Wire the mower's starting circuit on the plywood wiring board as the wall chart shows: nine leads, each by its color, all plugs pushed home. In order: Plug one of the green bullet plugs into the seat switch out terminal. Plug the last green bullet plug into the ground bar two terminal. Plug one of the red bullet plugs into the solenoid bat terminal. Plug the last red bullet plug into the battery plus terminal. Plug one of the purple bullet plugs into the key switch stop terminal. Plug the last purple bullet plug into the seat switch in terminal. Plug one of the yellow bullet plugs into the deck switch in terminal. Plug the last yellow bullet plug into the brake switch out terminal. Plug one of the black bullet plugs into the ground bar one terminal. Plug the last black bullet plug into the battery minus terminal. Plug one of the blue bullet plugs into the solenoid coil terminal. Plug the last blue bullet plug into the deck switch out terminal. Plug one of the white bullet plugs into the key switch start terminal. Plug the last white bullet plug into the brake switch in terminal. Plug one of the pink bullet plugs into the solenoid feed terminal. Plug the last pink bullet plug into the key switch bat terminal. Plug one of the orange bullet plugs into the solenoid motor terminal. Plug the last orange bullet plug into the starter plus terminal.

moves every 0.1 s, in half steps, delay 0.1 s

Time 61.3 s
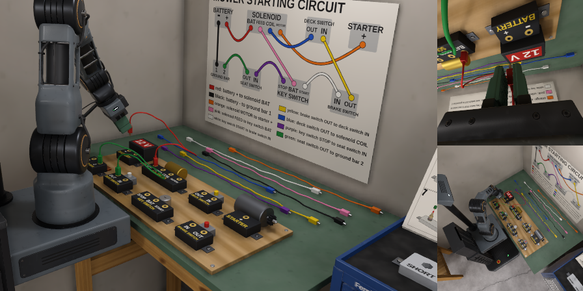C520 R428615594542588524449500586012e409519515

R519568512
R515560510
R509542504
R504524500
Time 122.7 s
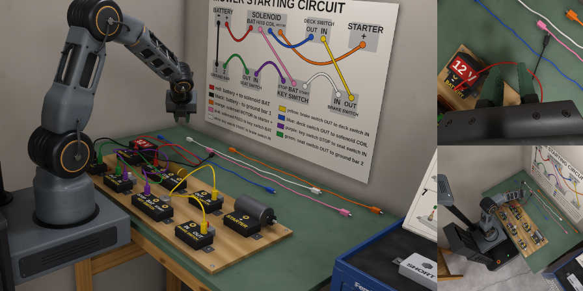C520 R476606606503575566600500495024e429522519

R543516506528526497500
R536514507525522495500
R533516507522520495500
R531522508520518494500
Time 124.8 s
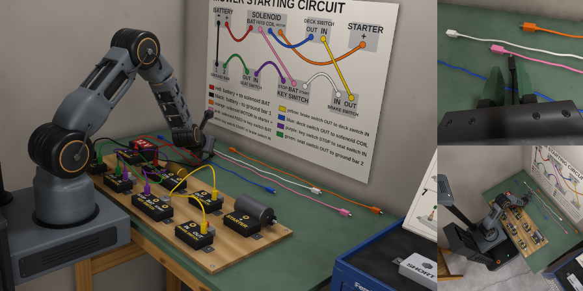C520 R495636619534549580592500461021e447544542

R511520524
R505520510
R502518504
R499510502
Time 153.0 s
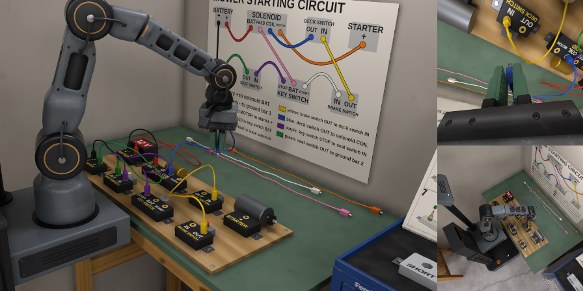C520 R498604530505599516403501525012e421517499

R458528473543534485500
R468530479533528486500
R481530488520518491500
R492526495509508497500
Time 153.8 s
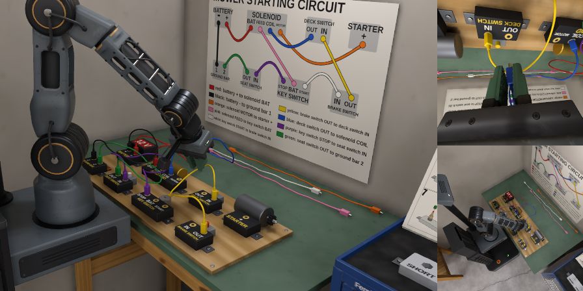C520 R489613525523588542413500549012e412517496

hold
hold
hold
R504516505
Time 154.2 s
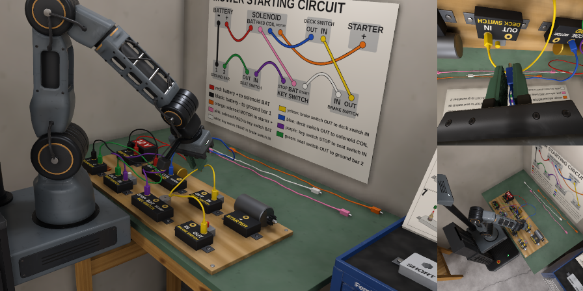C520 R489613525523588542413500549012e412517496

R507536512
R511560519
R512572522
R509562515
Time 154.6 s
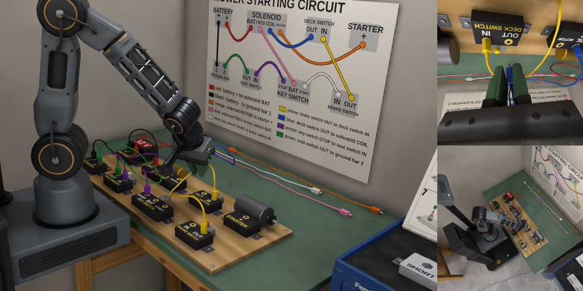C520 R491622528523588542413500548012e423518498

R506546509
R502524504
R502514501
R500512500
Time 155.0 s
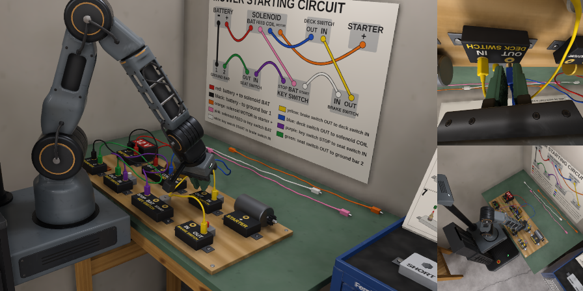C520 R492630529523588542413500549012e430519500

R498512499
R500514500
R500518500
R500520500
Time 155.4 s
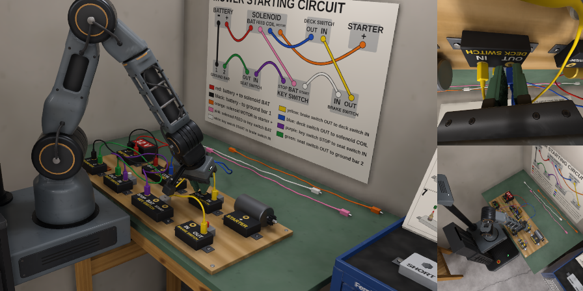C520 R492632529524587543413500549012e432520500

R500522500497502501500
hold
hold
R500514500
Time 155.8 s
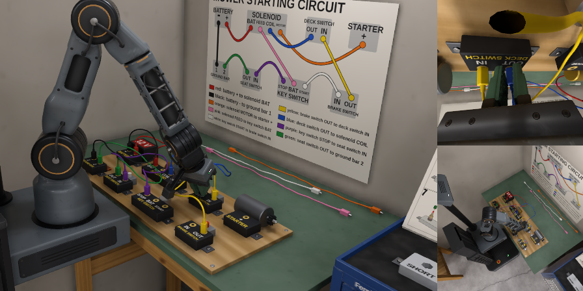C520 R492633529525587543413501549012e433520500

hold
hold
hold
R500510500
R500506500496500502510
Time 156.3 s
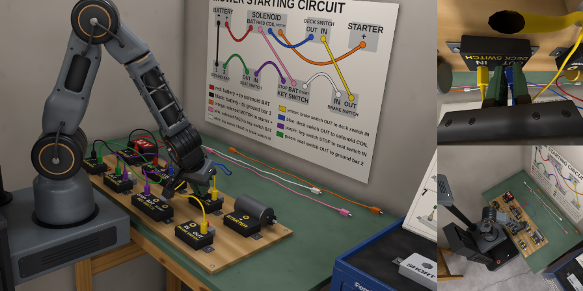C520 R492633529525587543413500549012e433520500

R500506500496500502506
hold
hold
hold
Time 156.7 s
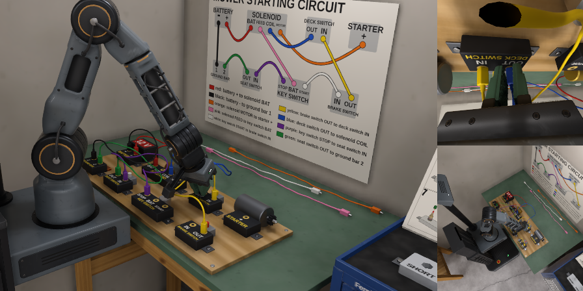C520 R492633529524587543413500549012e433520500

hold
R498498499500500500500
R498490496
R497476493
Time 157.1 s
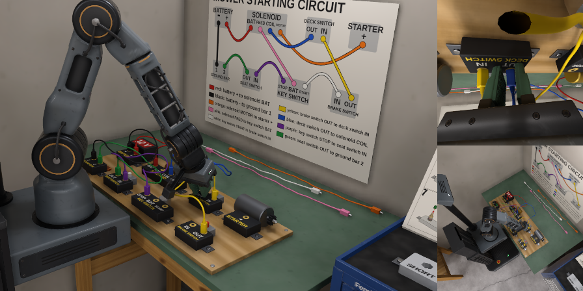C520 R492634529524588542413500549018e433520500

R494454491
R494436491
R496424500497504501500
R498422511493510503509
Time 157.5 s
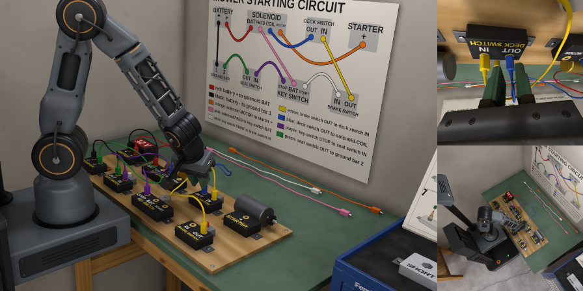C520 R491623527524588542413500549018e420517498

R498438525490516508500
R497458534486522510500
R497474541484528514500
R496478547483532515500
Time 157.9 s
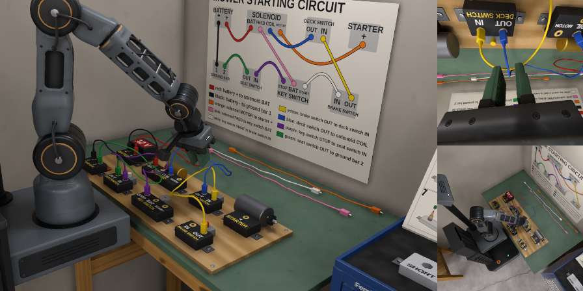C520 R490611533524592531420501560024e412517497

R494478553484536518500
R494474561481540521500
R494472577480548528500
R493474593479552532500
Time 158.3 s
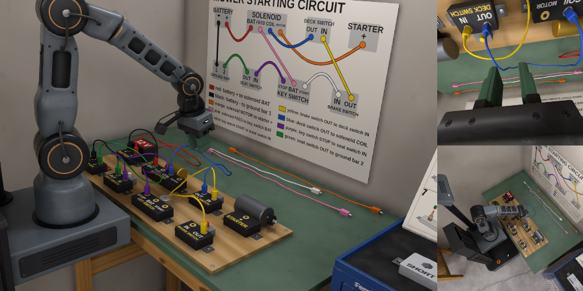C520 R489606545516598512439500579027e419517502

R492484609482554536500
R490492622485554538500
R493502633490552538500
R493508636495550537500
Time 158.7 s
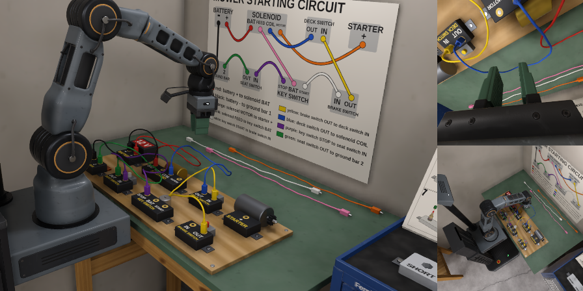C520 R487602565495600498469501595027e431522515

R492510638498550537500
R493510640502550537500
R495512642507550538500
R497512641511550538500
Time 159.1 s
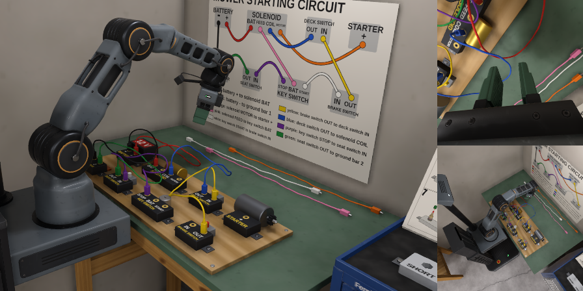C520 R485604598465594502509501600027e448541538

R499512635513552539500
R498514625517556540500
R501514610523558538500
R504514600527558536500
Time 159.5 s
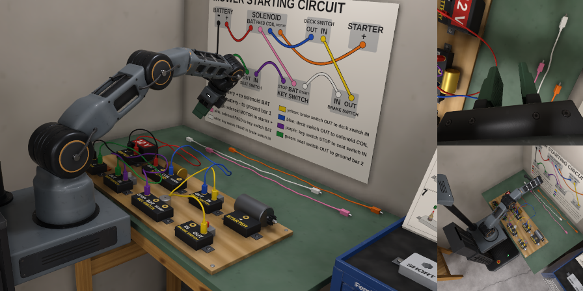C520 R485606623448582523541501591027e455558548

R507522593531558534500
R507532585533556531500
R508556569530550524500
R509580553524540518500
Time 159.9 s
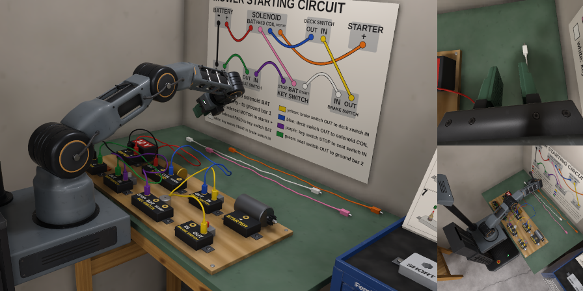C520 R485611642446561558573500568027e457565551

R508590531515526510500
R507582512508512503500
R507560500
R506538499
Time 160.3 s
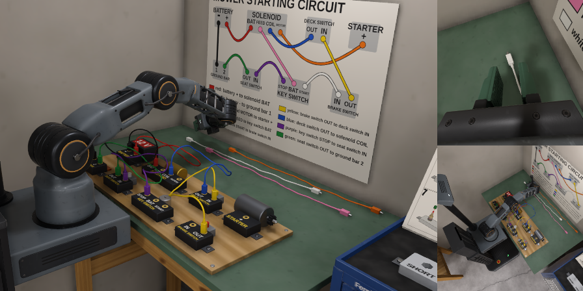C520 R485630650453549574585500553027e458573554

R503516499
hold
hold
hold
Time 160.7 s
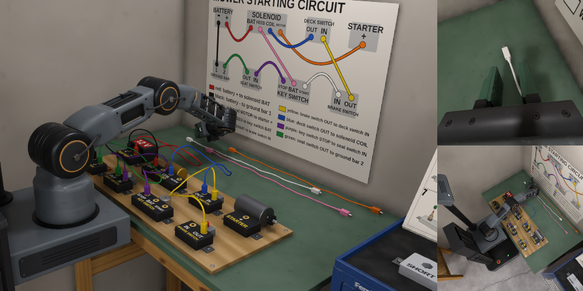C520 R486633650454549574585500553027e459575554

hold
R497502505
R489506514500498500500
R478512526500496500500
R469518537500494500500
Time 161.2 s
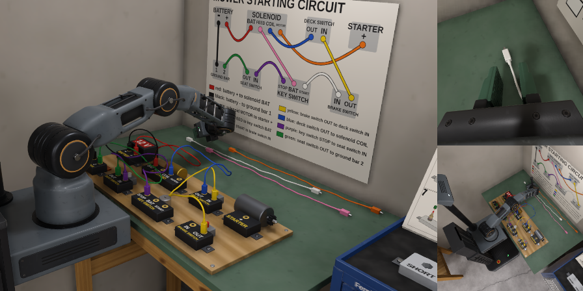C520 R483634653453549574584499554027e458577555

R465520544500492500500
R465522544499492502500
R474522533499494502500
R483522520
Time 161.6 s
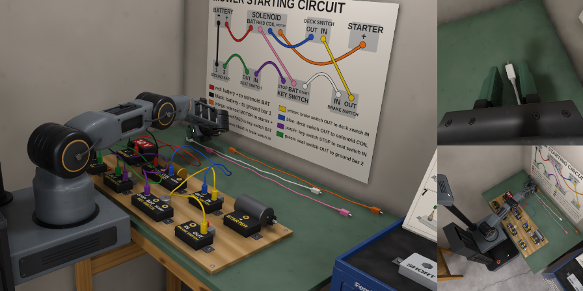C520 R476639662449549570581501559027e455591560

R494520510
R497518505
hold
R500504500501500498497
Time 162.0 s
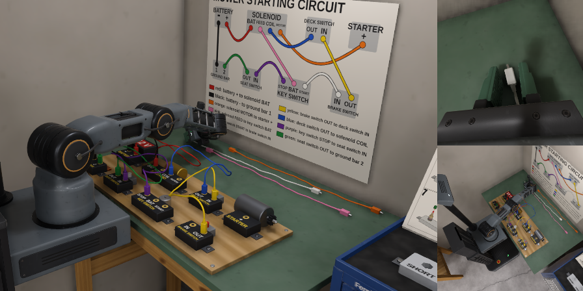C520 R475642663449549570581500559027e454596561

hold
R500504500500500500500
R500504500500500500473
hold
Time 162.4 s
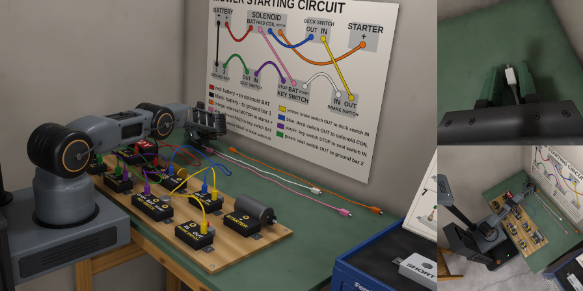C520 R475642663448549570581500559016e454595561

hold
hold
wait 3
R502492501
R502478501
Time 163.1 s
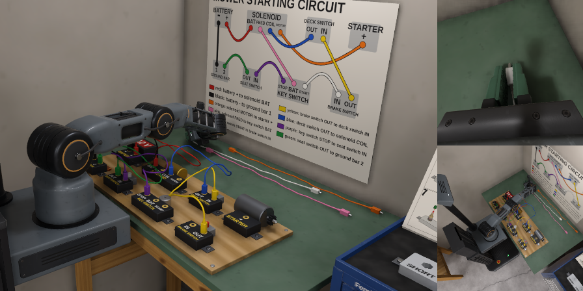C520 R475641663449549571581500559012e454595561

R500450500
R500424500
R499398497498498499500
R498384489497492498500
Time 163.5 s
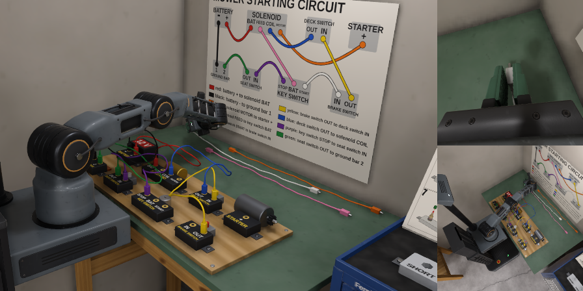C520 R475627663449549570581500559012e454583560

R491392459491476492500
R484416425483458486500
R480448402480444480500
R478474391480438475500
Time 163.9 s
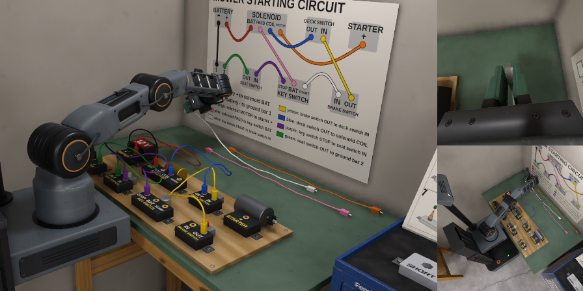C520 R473609652440558554567499575012e454573557

R478490386483438475500
R479490382485436471500
R481490378487434468500
R481492374490434467500
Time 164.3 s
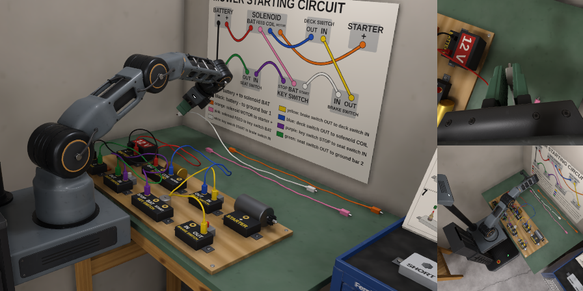C520 R468606625439578515522499598012e449554550

R483492368494436468500
R485490360499436468500
R487490358502438471500
R489492358505440470500
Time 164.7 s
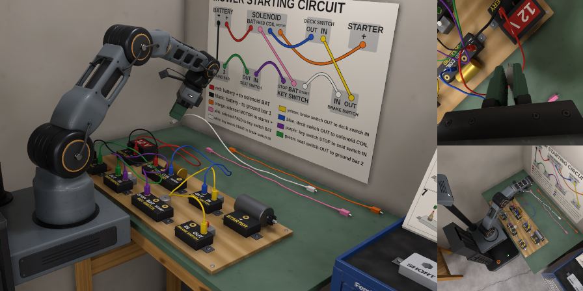C520 R465604600454589493483499598012e442539541

R491494359508440472500
R493492360510442473500
R493492363513442475500
R493492363517442478500
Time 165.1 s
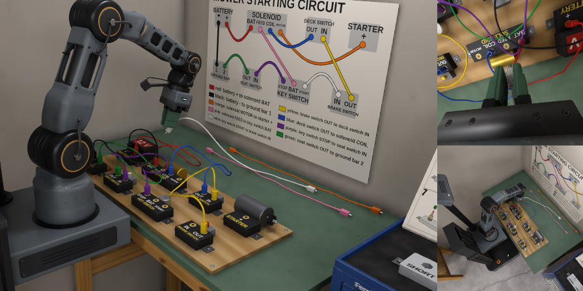C520 R463603567481597486440500580012e424520514

R494494361519442479500
R496494366519444481500
R500498379522442484500
R505502389523442486500
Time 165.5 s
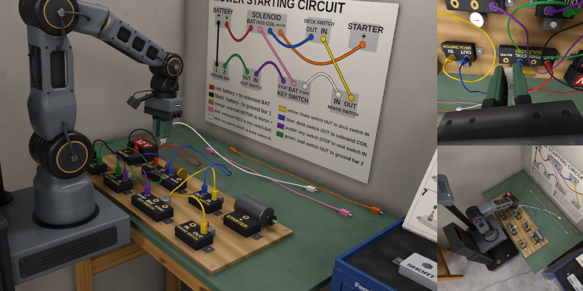C520 R462602540498600498413499549012e404517492

R509506408524446489500
R513508425522450492500
R516510439520454494500
R518512443521454497500
